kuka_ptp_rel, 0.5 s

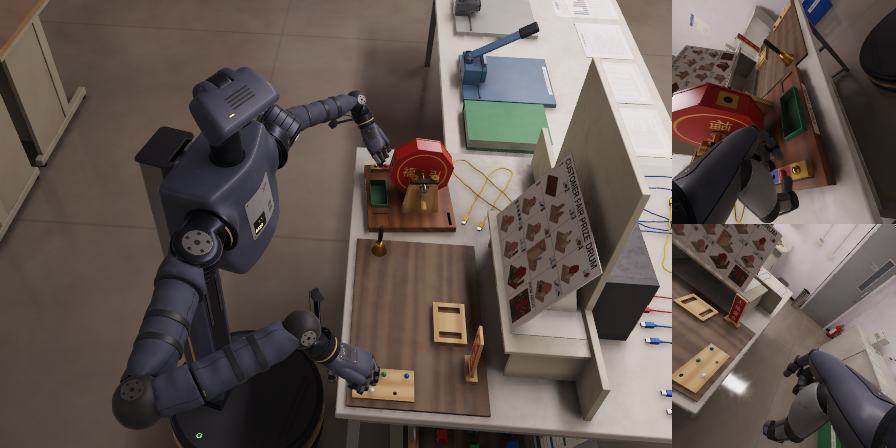R joints 73 82 -67 131 71 -66 37, 449 -293 324, -1 0 -100, 97 25 0, 46, tips 15 5 125, 15 88 125, 6 44 74, -10 40 66, -21 39 59. L joints -32 46 52 64 93 -80 -117, 233 683 64, 23 20 -95, -64 77 1, 13, tips 18 -27 107, 17 -67 108, 6 -44 74, -10 -41 66, -21 -39 59. Torso joints 755. Base. Camera 620 -974 1535, -21 66 -73, 95 32 2

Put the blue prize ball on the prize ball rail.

R: PTP_REL {A1 0.02, A2 -0.08, A3 0.00, A4 -0.05, A5 0.00, A6 -0.06, A7 0.01}
R: GRIP(46.2)
L: PTP_REL {A1 -11.18, A2 -4.93, A3 10.52, A4 24.68, A5 0.67, A6 -2.73, A7 18.10}
L: GRIP(12.7)
